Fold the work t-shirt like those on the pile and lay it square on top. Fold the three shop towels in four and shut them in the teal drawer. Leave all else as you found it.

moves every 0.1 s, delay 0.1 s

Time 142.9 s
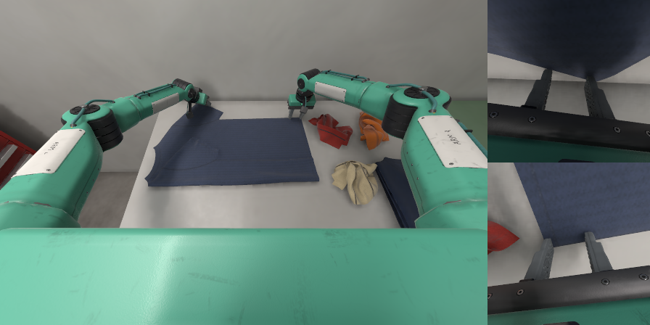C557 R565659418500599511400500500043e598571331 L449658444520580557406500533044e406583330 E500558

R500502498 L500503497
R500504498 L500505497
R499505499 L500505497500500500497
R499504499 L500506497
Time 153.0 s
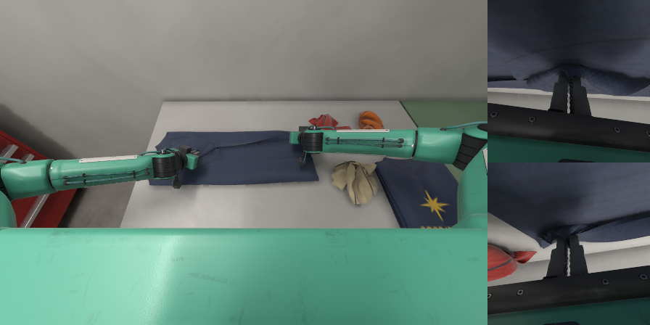C557 R561658390500570572400500499005e632576309 L449657364520569569406494533004e358585292 E500558

R506496496 L500496497
R506494496 L500494496
R504492498498500500500 L500492497498498500500
R501489499495500500500e500487504 L500490498495497500500
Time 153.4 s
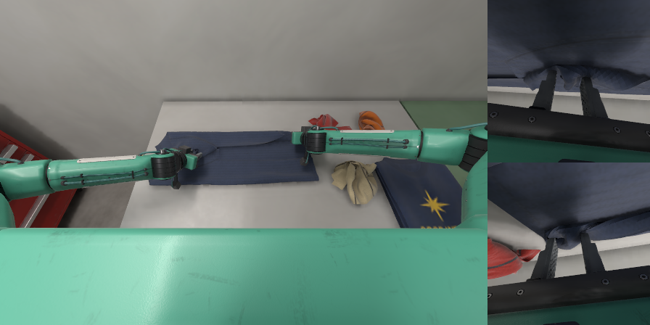C557 R563657389500570572400500499032e634575307 L448656363520569569406494533032e358585291 E500558

R498485499492500500500e498479508 L499488500492496500500
R497482500489500500500 L498486501490495500503
R497485500488500500500 L498486502489494501500
R496490501488500500500 L498488502488494501500
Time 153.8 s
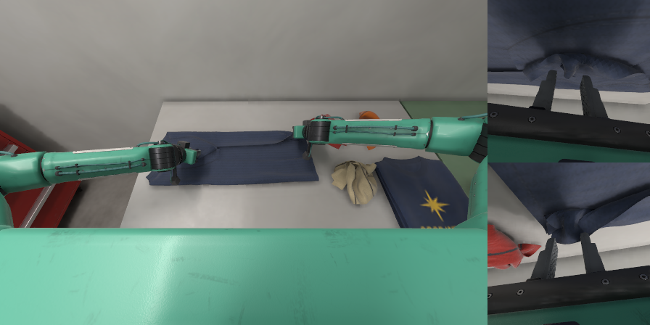C557 R563651389500577564400500500032e634567309 L448651363516576563404498528035e358581294 E500558

R495495503488500500500 L498493503488494501500
R495497506488500500503 L498497505488494501500
R494499509488500500500 L497500509488495501500e511491517
R493499511488500500500 L495500513488495502503
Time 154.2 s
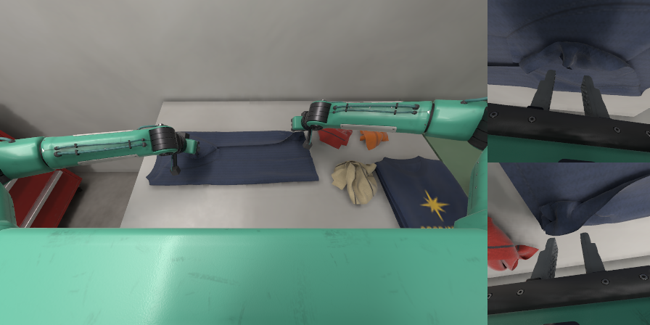C557 R561649391499587549400500500034e630561314 L447648365510586549402500519035e361577299 E500558

R493499512488500500500 L494500516488495502500
R493498513488500500500 L494500517488496502500
R493499514489500500500 L494500518488496502500
R494499513489500500503 L494500517488496502500
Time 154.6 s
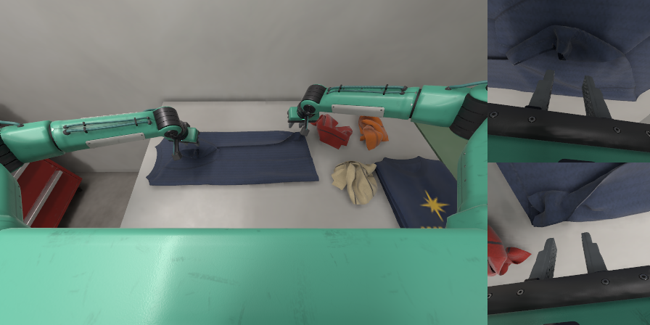C557 R558649396499595532400499500035e622560320 L445649371505594533401501512038e365573306 E500558

R495500511488500499500e474502516 L495500514488495502500
R495501510488500499500e473504516 L497501512488495501500
R496504509488500500500e473508515 L497505509488495501500e518501516
R497507507489500500500 L497509507488496501500
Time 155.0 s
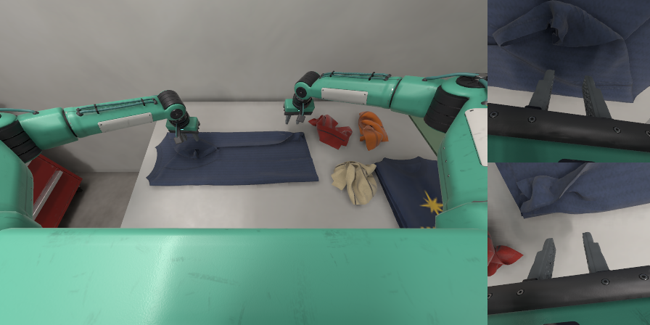C557 R556649401500599515400500500038e612560327 L443649378501599516400500505038e372573313 E500558

R498506506491500500500 L499507506491497500500
R499506503494500500503 L499508502493497500500
R500502501497500500500
hold
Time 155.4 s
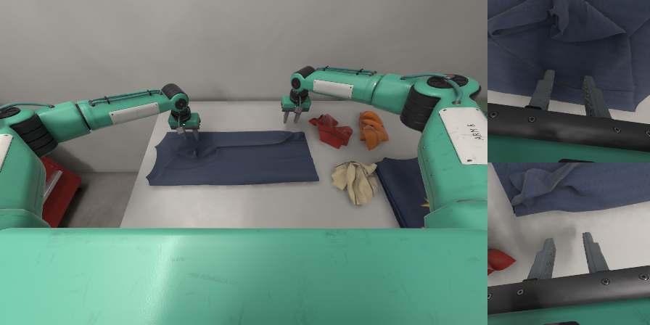C557 R555652404499600501400499500039e604564330 L442653381500600501400500500038e377574317 E500558

hold
hold
R500499499
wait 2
R500499499500499500500 L500500499499500500500
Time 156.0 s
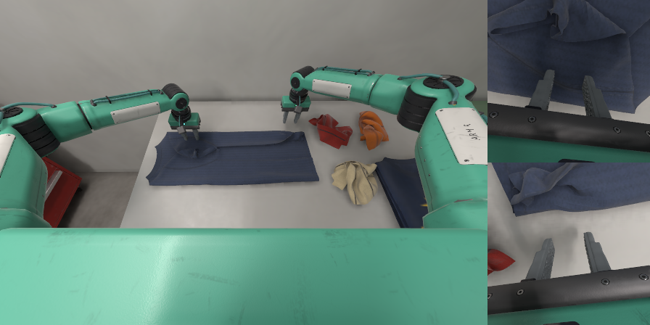C557 R555652404500600500400500500041e603565331 L442653381500600500400500499038e378574317 E500558

R500500498499498500497 L500501498498500500500
R501501498498497499500 L501502498497500500500
R501502498498496499500 L501503498497500500500
R501502498498495499500 L500503497496500500500
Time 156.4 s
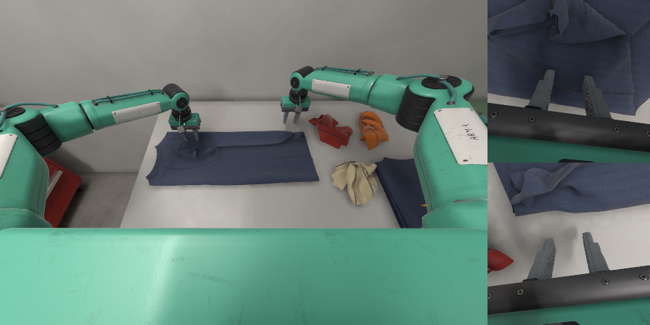C557 R555653404500600499400500497038e602565331 L442654380500600497400500499038e379574318 E500558

R500502498497495500500 L500503496495500500500
R500502497496495499500 L500503496494500500500
R501503496496494499496 L501504495494500500500
R501503496497494499500 L501503494494500500500
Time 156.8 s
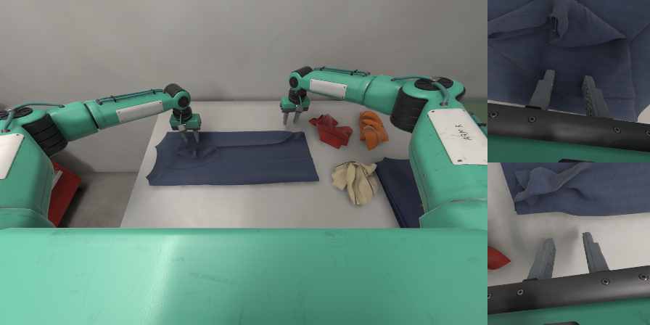C557 R555654404501600494401501489038e599566332 L442656380500600490400500499038e381575319 E500558

R502502497497494499497 L501502494494500500500
R501501496496493499500 L501501494494500500500
R501502496496493499500 L501502493494500501503
R501502496497494499500 L501501492494501500500
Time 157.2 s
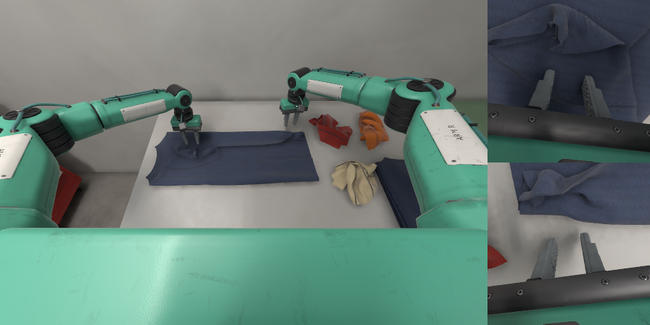C557 R555656403503599489402501480031e597568333 L442657377501598481400500499038e383577320 E500558

R502502495497494499497 L501500490495501500504
R502501494496494499500 L501499487497500500500
R501501494496494499500 L500499483499500500503
R501501494496494499500 L500499482500500500500
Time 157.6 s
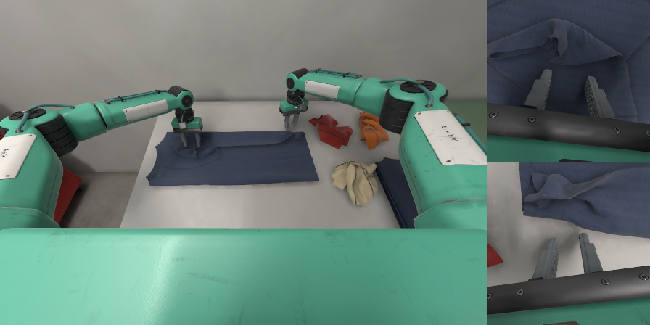C557 R556657401506599484404501471028e595569333 L443658373500597474400500500045e384578320 E500558

R502501494497494499496 L501500481500500500504e494497497
R503501494497493499500 L501500482e494498496
R503501493496494499500 L502499483500500500506
R503501490497495499500 L502499482
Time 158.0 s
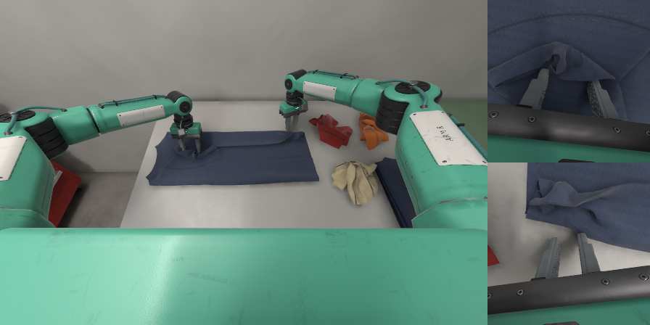C557 R557658399509597479408501462024e593570333 L443658366500597474400500500052e380577318 E500558

R504501487498497500504 L501499481500500500506
R507500483e512496497 L501499481
R508500481500499500507 L502499482500499500506
R508500480 L502499482
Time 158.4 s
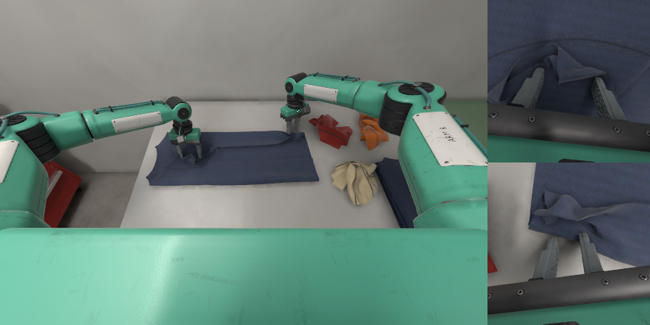C557 R559659394511597476410500457028e597569332 L444658359500597474400500500064e376577314 E500558

R507501480500500500505 L502499482
R508500480 L502500482
R508500480500500500504 L501500482500500500503
R508501481 L501499482
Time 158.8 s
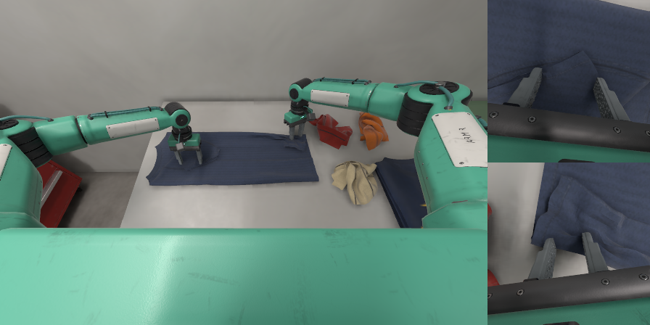C557 R562659386511597477410500457036e605567329 L444658351500597474400500499070e373578312 E500558

R508501481 L502499482e497498498
R509500481 L502500482
R509499480500500500504e514496493 L501499482
R507499480e511497494 L500499482
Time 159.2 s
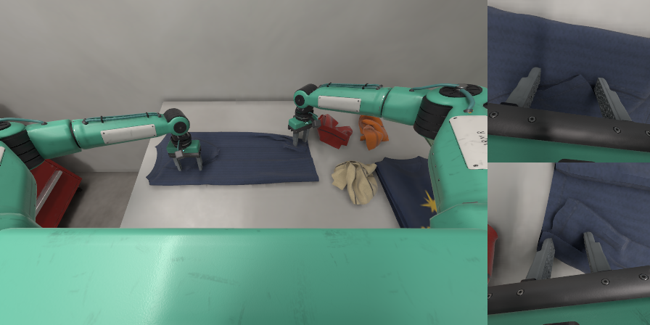C557 R565660378511597477410500457040e613566326 L445658344500597475400500499073e370577310 E500558

R505499480e511497493 L499498482
R502496481 L499495484
R500492482 L499492485
R499488485 L499488488
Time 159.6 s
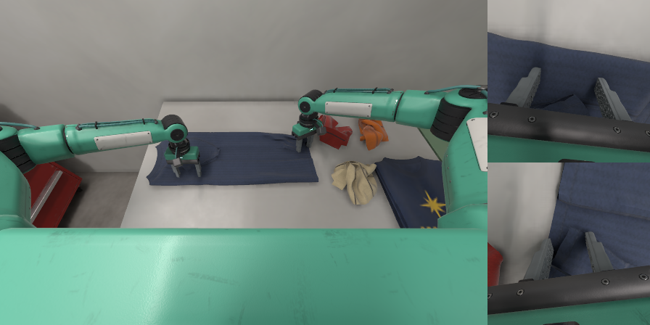C557 R567659370511597477410500457044e619564322 L444658337500597474400500499073e367577307 E500558

R499486488 L498488490499500500497
R499486491 L499488492
R499488493 L499490495
R499491494 L499491496
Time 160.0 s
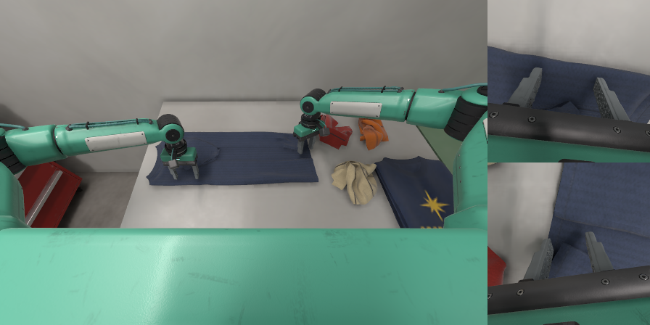C557 R567654365511597477410500457044e622561320 L444653333500597474400500499070e365575305 E500558

R500492496 L499493496
L500496497
hold
R500499499
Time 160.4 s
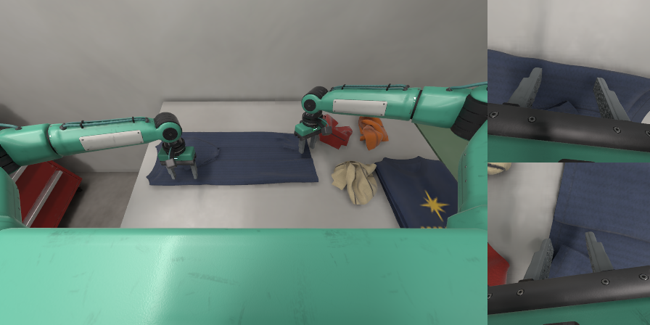C557 R566651364511597477410500457044e624560319 L444651332500596474400500499070e364574304 E500558

hold
L501499500
R499499496501501500500 L506498506502500500500
R498499493503503501500 L513497513503500500496
R498499490505504502500 L521496521505500500500
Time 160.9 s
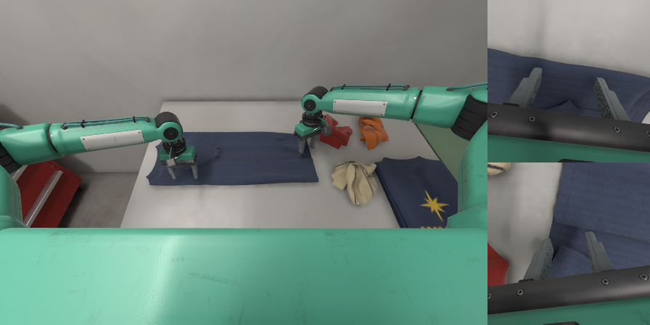C557 R566651363511597477410500457044e624560319 L445650333500597475400500499070e365574305 E500558

R497499488506504502500 L528495527506501500497
R495499487507504502500e510496492 L532495530507501500500
R494498487507505502500 L535495531507500500497e532500527
R493498487507505503500 L536495530507499500500e535499527
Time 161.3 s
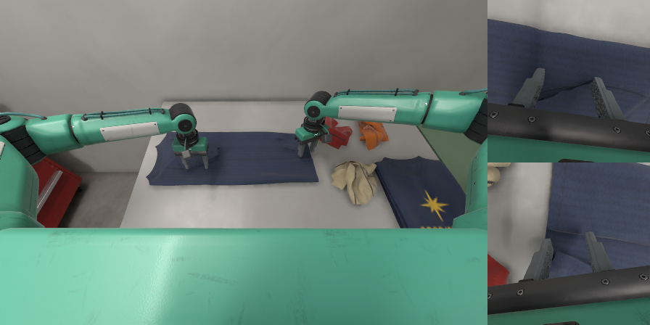C557 R564651359507599486407501463044e628559315 L456649344500598482400500500063e374575314 E500558

R493499487507506503500 L537496530508500500497
R492499487507506503500 L539498528508500500500
R492499488507505502500 L540498527508500500500
R491499489507505502500 L541498525507500500500
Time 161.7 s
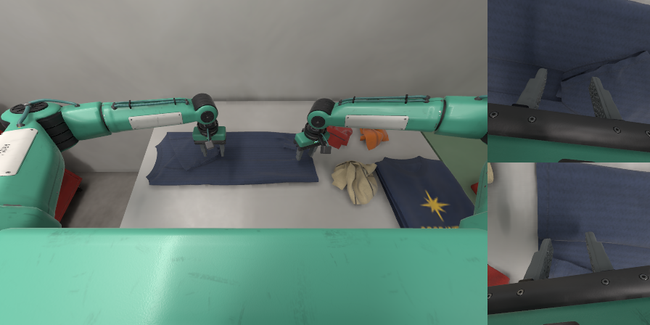C557 R561650354503600496404501471044e633558311 L472647357499600493400499500057e388575324 E500558

R491499489507505502500 L541498523507500499496
R490499489508505502500 L541500521506500499500e541501516
R490499489508505503500 L542501520504500500500e544500515
R490499490507505503500 L543502519504500500500e546502513
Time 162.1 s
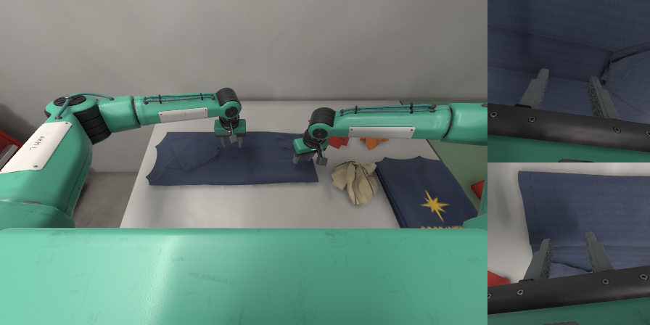C557 R558650349500600507402501478044e635559309 L489647368500600502400500499053e405576332 E500558

R490499491507505502500 L544503517504500500496
R489499492507506502500 L543503516504500500500
R487500492507506501500 L543504514503500499500
R485502492508506501500 L544505512503500499500
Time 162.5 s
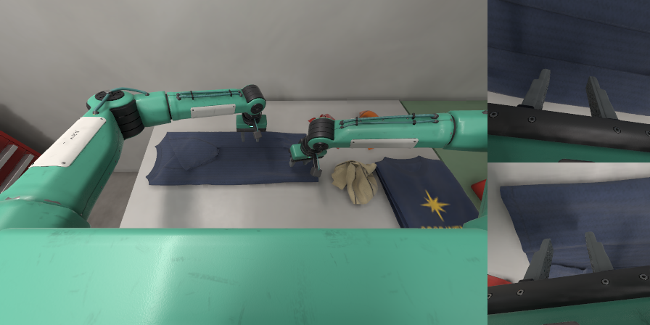C557 R553650346497598518401500486044e636561307 L508648376499600507400499499049e425577336 E500558

R483503493508506501500 L544506511504500500497e550503500
R483504494507505500500 L542506510504500500500e548502497
R483504495506505500500 L539505508504500499500e544503495
R486504496505504500500 L531504505
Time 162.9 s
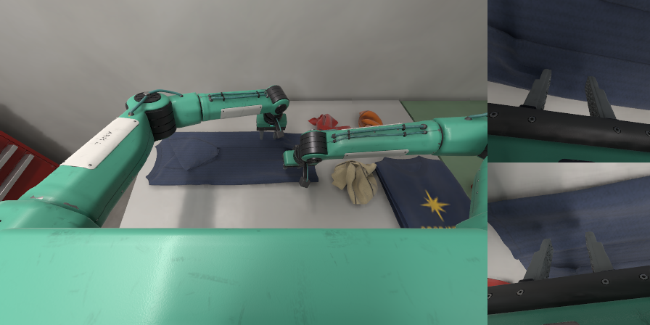C557 R547652343498596529400500495044e632566310 L527651382499599511400499499046e445579336 E500558

R489502497504503500500 L522503503502500500500
L511502501
R497499499
hold
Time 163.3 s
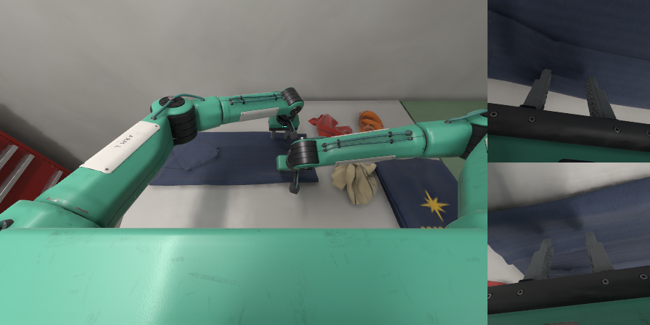C557 R542653342500594534400500499044e628570313 L538653383499599514400499499046e457580334 E500558

L499498499
B500499500
B500491500
B500476500
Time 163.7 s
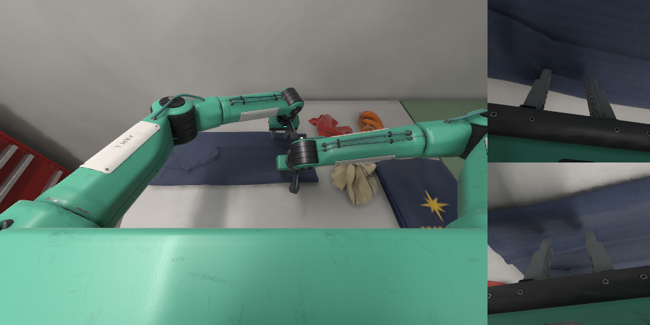C557 R542653342500594534400500499044e629570313 L538653384499599514400499499046e457580334 E500558

B500461501
B500453501
B500456500
B500466499
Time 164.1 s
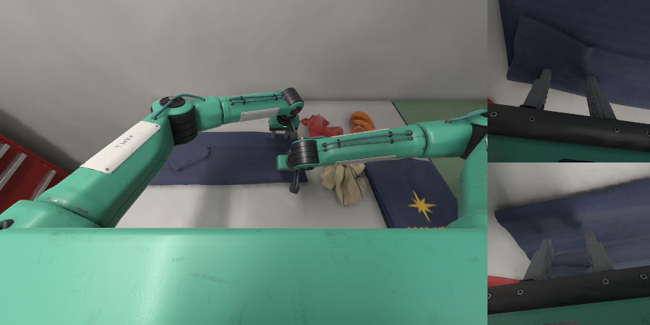C557 R543653342500594534400500499044e629570313 L538653384499599514400500499046e457580334 E500558

B500482500
hold
hold
hold
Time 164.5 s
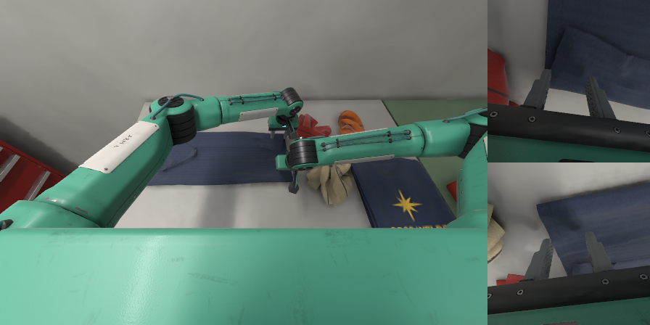C557 R541653342499594534400500499044e626570313 L537653384499599514400499499046e454580334 E500558

hold
hold
hold
hold
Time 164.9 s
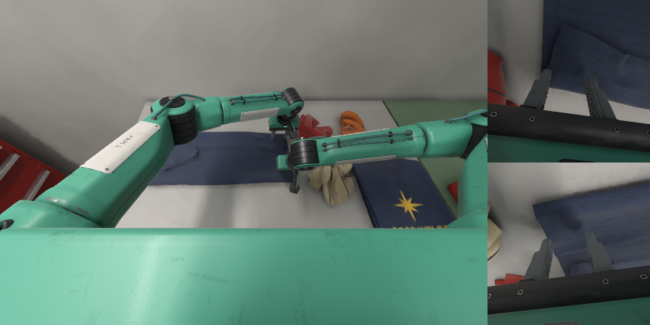C557 R542653342500594534400500499044e628570313 L538653384499599514400499499046e457580334 E500558

hold
hold
R500499499500500500506 L499499499500500500504
R499504500 L498504499
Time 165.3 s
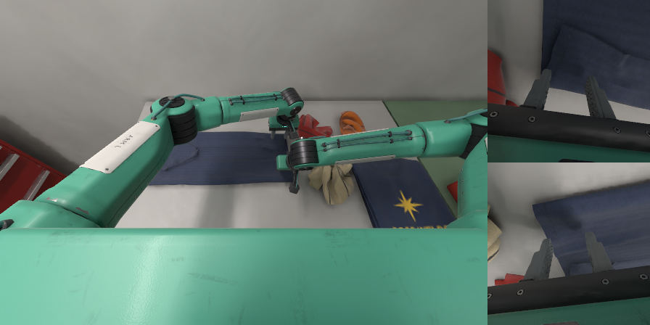C557 R542653342500594534400500499044e629570313 L538653384499599514400499499046e457580334 E500558

R497511501 L495511499
R497515501 L494515499
R497515500 L495515499
R498511499 L497512498
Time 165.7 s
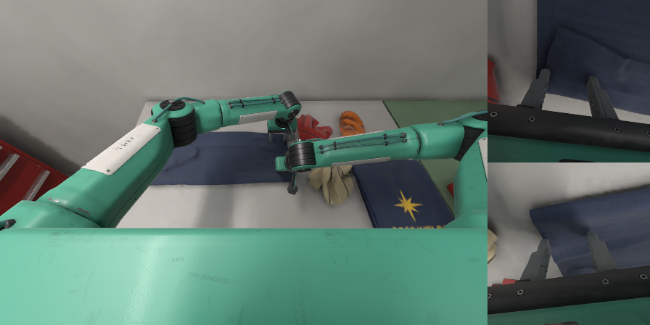C557 R542658343500594534400500499050e627572313 L536658384499599514400499499050e456583334 E500558

R499507498 L499507499
R499504499 L499505499
L499504499
L499503499
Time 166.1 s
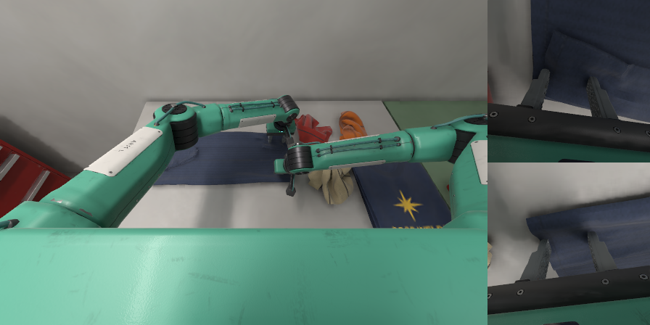C557 R541661343500594534400500499050e627575314 L536661384499599514400499499050e457584333 E500558

hold
hold
R499502499500500500493 L498502499500500500493
R498502499 L497502499
R497502499500500500495 L496502499500500500490
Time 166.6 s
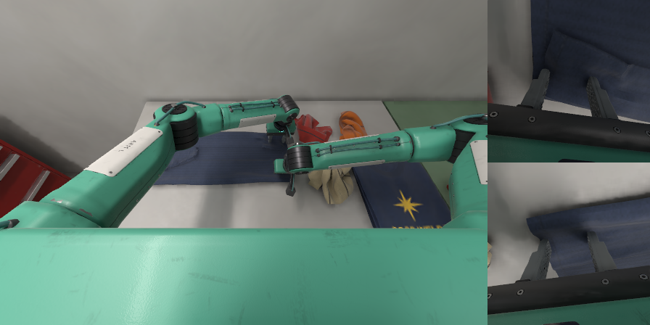C557 R541661343500594534400500499044e626575314 L536660384499599514400499499049e457584333 E500558

R497502499 L496502499
R496502499499500501495 L495502499500500500494
R496502499 L494502499
R496502500500500500494 L495502500500499500495
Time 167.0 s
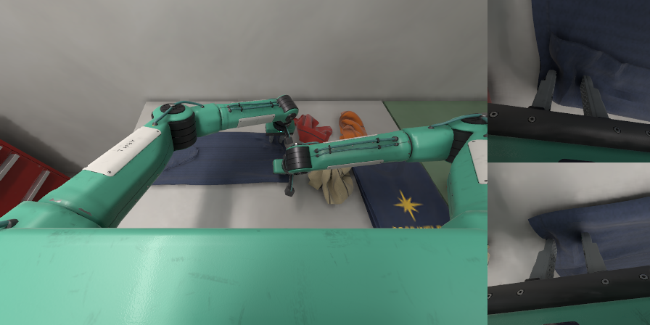C557 R540661343500594534400500499034e626575315 L535660384499599514400499500033e455584334 E500558

R496502500 L495502500
R496502499500500500495 L495502499500500500494
R496502499 L495502499
R496502499500500500494 L495503499500500500495
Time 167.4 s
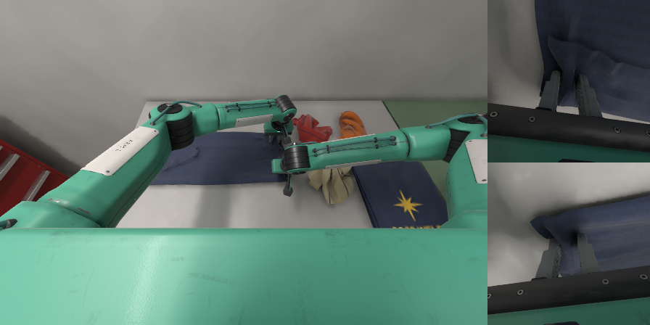C557 R539661343500594534400500499024e625575315 L534660384500599514400500499023e454585334 E500558

R496502499 L495502499
R496502499499500500494 L494502499500500501493
R496502500 L494503500
R495502500500500500494 L494503500500500500494
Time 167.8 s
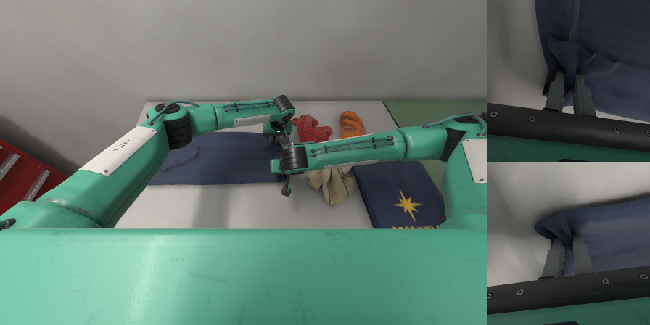C557 R538661343500594534400500499013e623576316 L533660384500599514400500499013e452585334 E500558

R495502499500500500494 L494502499500500500494
R495502499 L494502499
hold
L497503500
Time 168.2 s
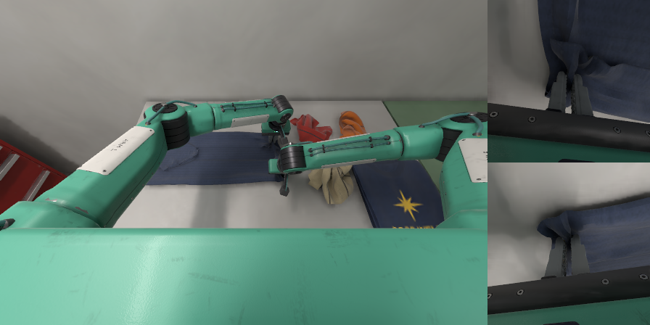C557 R536661343500594534400500499008e622576317 L531660384500599514400500499008e451585334 E500558

hold
hold
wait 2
R497496499 L496497500
R496491498 L495492499
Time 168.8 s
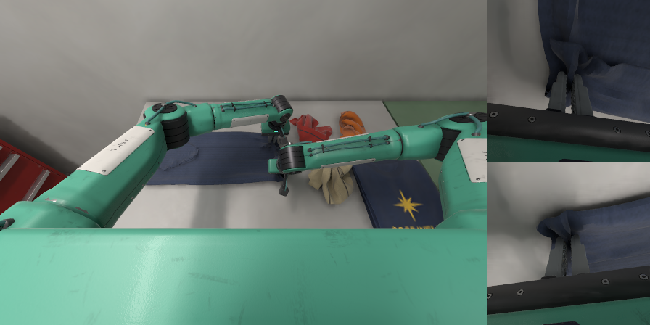C557 R536661344500594534400500499008e622576317 L531660384500599514400500500008e451585334 E500558

R494484499 L493485499
R492477499 L492478499
R490473498 L491474499
R489473498e494486508 L490474499
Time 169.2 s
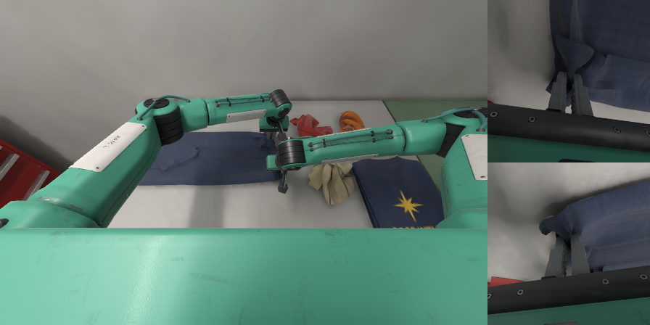C557 R533653343500594534400500499008e621574318 L528654383499599514400499499008e447582335 E500558

R489473499e493484509 L489474499
R487473499 L488475499
R485474499 L487475499e487486504
R484475499 L486475499e486486503
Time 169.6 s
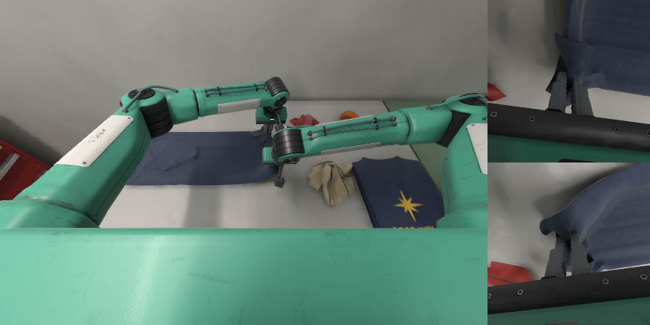C557 R528642343500594534400500499008e619568321 L524643383499599514400499499008e441577337 E500558

R484475499 L485475500e487487503
R483476499 L484477499
R482476499 L484477499
R481476499 L483477499
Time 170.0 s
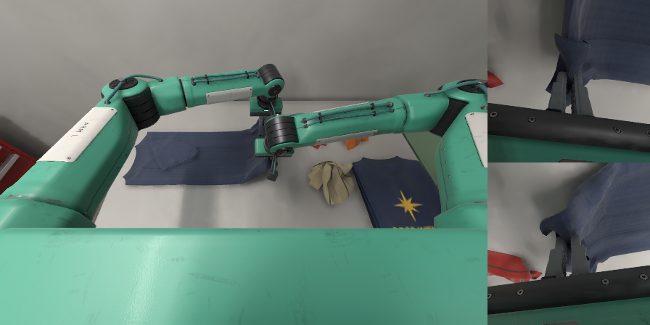C557 R522631343500594534400500499008e613563325 L517633383499599514400499499008e434571338 E500558

R481477499 L483478499
R481478499 L481479499
R479479499 L481480499
R478480499e480489510 L480480499
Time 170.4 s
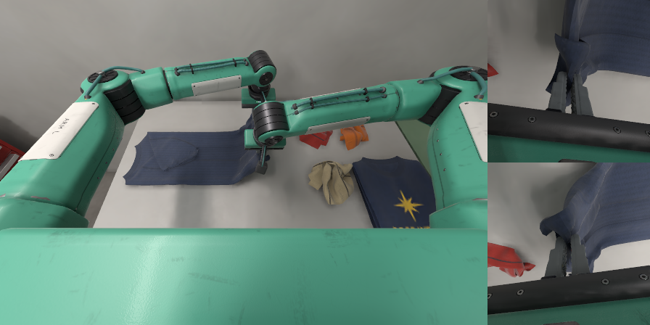C557 R514622343500594534400500499008e606559330 L510624383499599514400500499008e426566338 E500558

R478481498e478488510 L479481499
R477481499 L479482499e482490498
R476483499 L477484499
R475484499 L476483500
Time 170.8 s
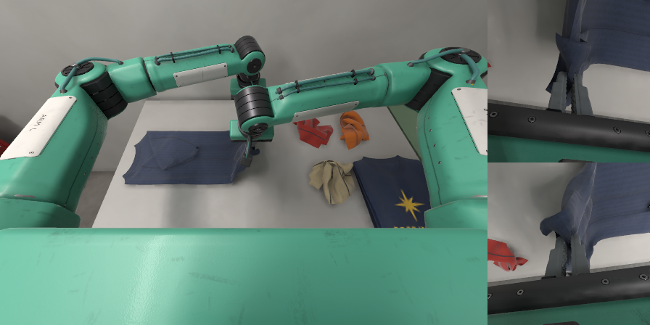C557 R504613343500594534400500499008e597554334 L501615383500599514400500499008e418562337 E500558

R476489497 L477490498
R478489499 L480490499
R482492499 L484493499
R487495499 L488495499
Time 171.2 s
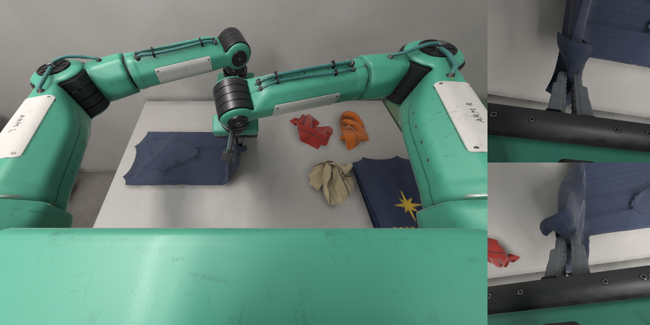C557 R494609343500594534400500499008e587551337 L492611383500599514400500499008e410560336 E500558

R493497499 L494497499
L498498499
hold
hold
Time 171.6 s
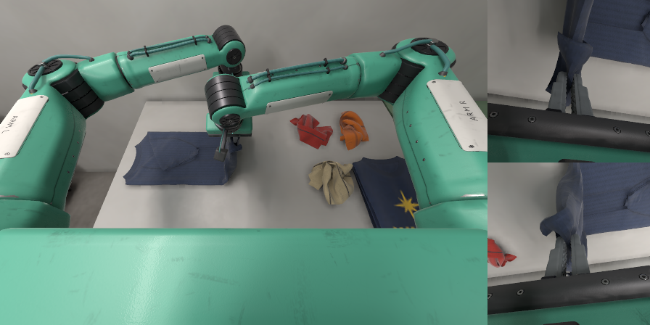C557 R492608343500594534400500499008e583551338 L490610383500599514400500499008e407559335 E500558

hold
hold
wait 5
B500508500
B499521500
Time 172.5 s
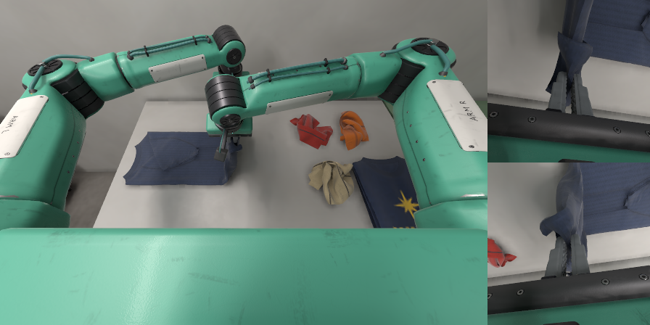C557 R492608343500594534400500499008e583551338 L490610383499599514400499499008e407559335 E500558

B498535499
B497547499
B497556500
B497561500
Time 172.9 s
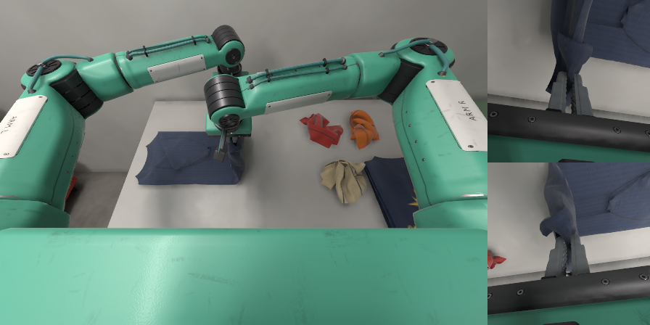C557 R491608342499594534400500499008e585551338 L489610383499599514400499499008e409559335 E500558

R500499499 B497560499
B497556499
B498548500
B499535500
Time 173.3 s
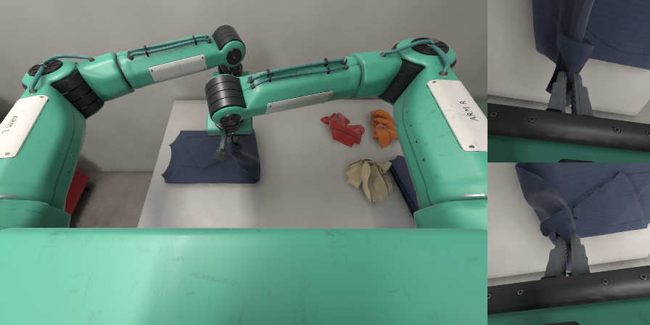C557 R492608343500594534400500499008e586551338 L490611383500599514400500499008e410559335 E500558

B499522500
hold
hold
hold
